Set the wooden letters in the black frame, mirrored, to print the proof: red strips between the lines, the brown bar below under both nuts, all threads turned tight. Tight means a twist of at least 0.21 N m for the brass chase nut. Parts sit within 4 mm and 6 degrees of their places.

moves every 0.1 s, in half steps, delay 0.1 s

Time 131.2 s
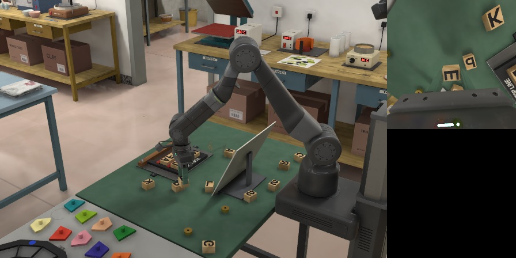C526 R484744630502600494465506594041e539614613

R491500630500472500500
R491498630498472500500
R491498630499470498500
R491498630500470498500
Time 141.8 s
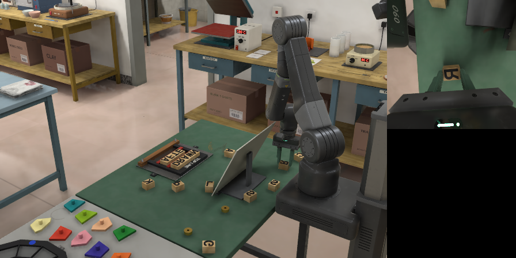C526 R591757677495599490411500546041e585608664

R488432505
R464446520500502498500
R438472536499504498500
R412492551499504498500
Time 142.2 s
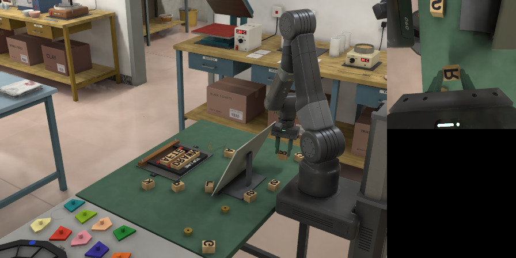C526 R588745679495599491411500546041e588600652

R397498559499504498500
R389500559499504498500
R387500557498506500500
R382498545498506500500
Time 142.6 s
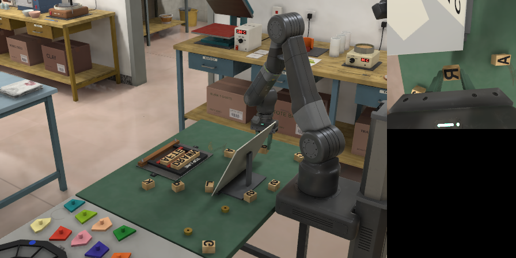C526 R567744691498599489413503549041e577604654

R377498532499504498500
R375498523500504498500
R375500521500506500500
R377500522498506500500
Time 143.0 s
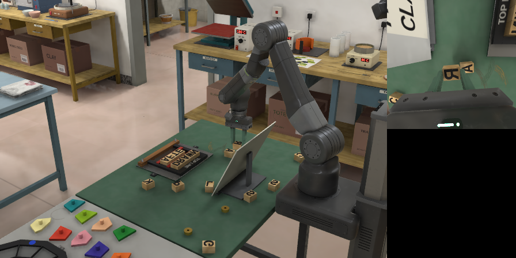C526 R540744700500599488415506552041e564611657

R377498524499504498500
R375498523499504498500
R375498521498506500500
R377498522498506500500
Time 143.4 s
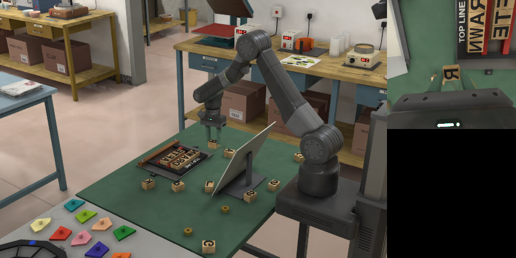C526 R513744705501599487417508555041e550621658

R384498521498504500500
R403500518500504500500
R429502514500502500500
R461504507500502500500
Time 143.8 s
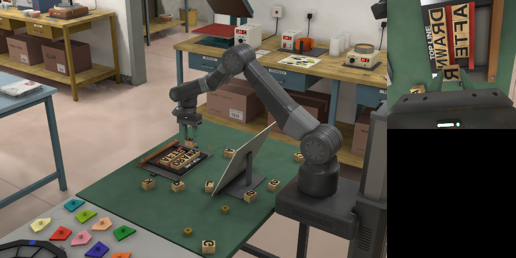C526 R488744710502599485419510558041e538634660

R485508503
R496506499
R500502500
hold
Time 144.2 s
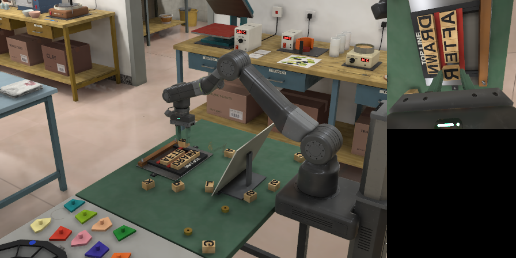C526 R482746711502599485420511559041e534639661

hold
R502498499
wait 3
R502498499
hold
hold
R502506499
R502514499
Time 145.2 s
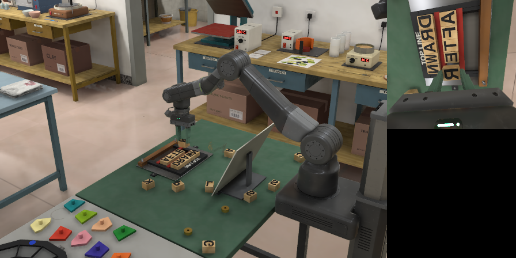C526 R482746711502599485420510559041e535639661

R502520499
R502518499
R501516496
R499512496
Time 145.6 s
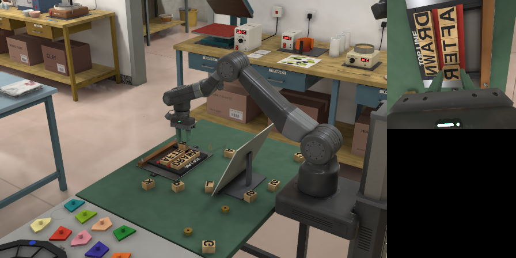C526 R482750711502599485420510559041e534641662

R497508497
R498504501
R500504500503500505500
R502506499506500510500
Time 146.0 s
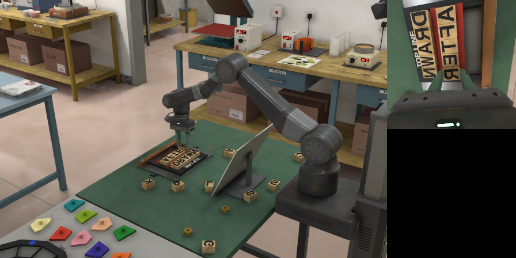C526 R481752711502599485420511559041e533642662

R502510499508500510500
R502512499508500508500
R502512499507500506500
R502508499503500505500
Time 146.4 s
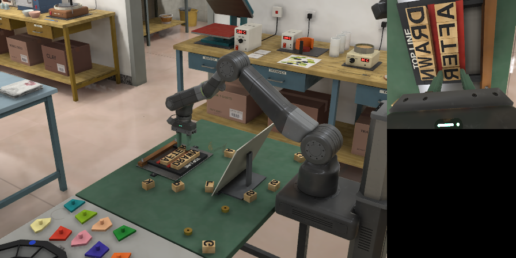C526 R482755710496599490419502559041e534640661

hold
hold
hold
R500500498500500500510
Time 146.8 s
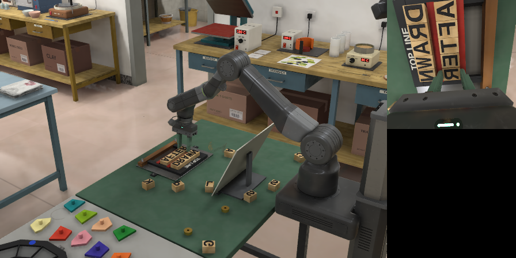C526 R482756710494599491419500559041e534639661

R500500498500500500508
hold
hold
hold
hold
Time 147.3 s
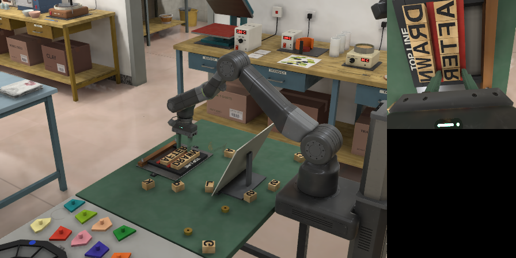C526 R482756710494599491419500559049e534640661

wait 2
R502482499
R506468499500500500505
R523458497502502500500
R545460492
R579472488500506498500
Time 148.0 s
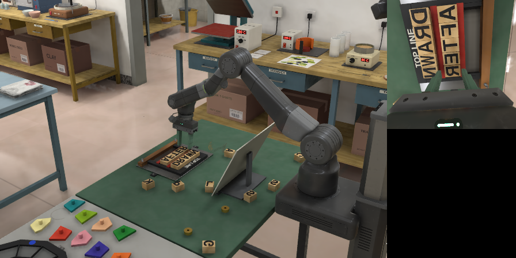C526 R484750710494599492420500559053e537635660

R609490485500508498500
R627498484502510499500
R632498483503510497500
R634500481503510497500
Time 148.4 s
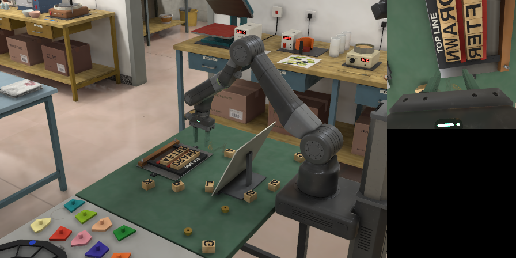C526 R505747708494600493423499564054e548623658

R634500481503510497500
R636498482501510496500
R634498483501510496500
R634500483503510497500
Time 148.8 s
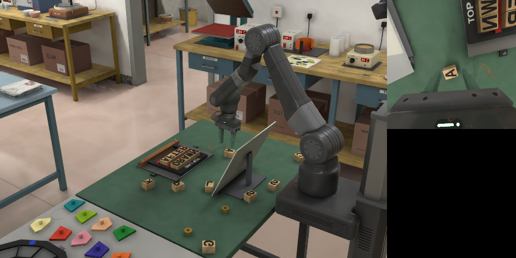C526 R534747704495600495428500569054e561613657

R634500481503510497500
R634498481503510497500
R634498481503510497500
R634498483501510496500
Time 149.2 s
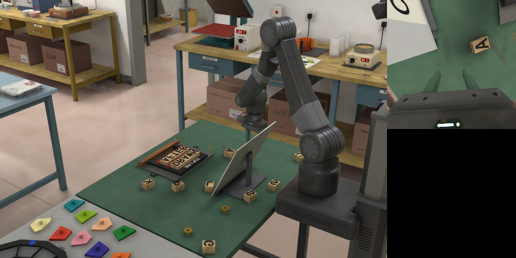C526 R563747700497600497434500575054e575607658

R634500483501510496500
R634500483503510497500
R630500482503510497500
R611502484501510496500
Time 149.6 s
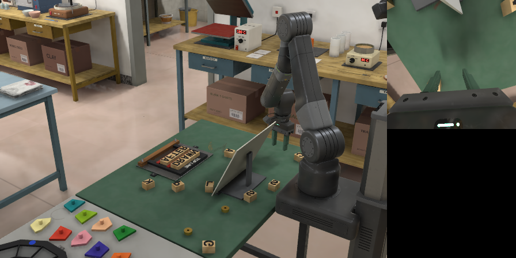C526 R592747696498600499439500580054e590604660

R587506488501508496500
R551514494
R521520497
R504518499
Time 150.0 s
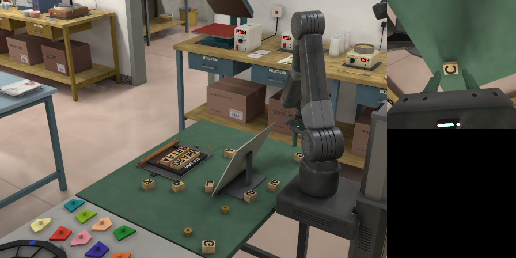C526 R611749694499600500444500583054e600604662

R500510500
R500504500
hold
hold
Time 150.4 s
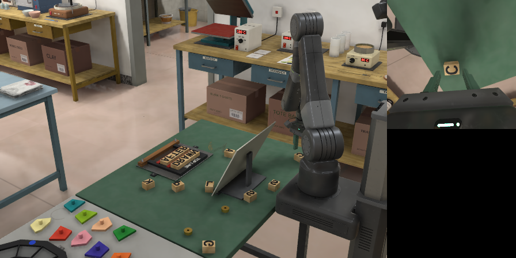C526 R612752694500600500444500583054e600606665

hold
hold
R499500498
R497500497
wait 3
